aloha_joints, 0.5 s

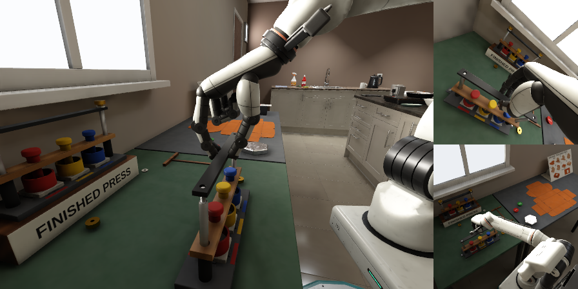R joints -12 -22 122 -34 52 19, 511 59 192, 3 0 -100, 98 -19 3, 17, tips 22 48 176, 34 86 178, 9 86 177, -14 61 79, -31 60 72. Torso joints 411. Base. Camera 509 453 337, 4 -94 -33, -100 -4 0
[-0.204, -0.385, 2.135, -0.587, 0.911, 0.325, 0.12, 0.022, 0.048, 0.176, 0.034, 0.086, 0.178, 0.009, 0.086, 0.177, -0.014, 0.061, 0.079, -0.031, 0.060, 0.072, 0.411, 0.000, 0.000, 0.000]

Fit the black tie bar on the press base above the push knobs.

[-0.203, -0.382, 2.164, -0.587, 0.875, 0.351, 0.02, 0.024, 0.066, 0.170, 0.032, 0.078, 0.175, 0.009, 0.078, 0.174, -0.015, 0.061, 0.080, -0.030, 0.059, 0.072, 0.411, 0.000, 0.000, 0.000]
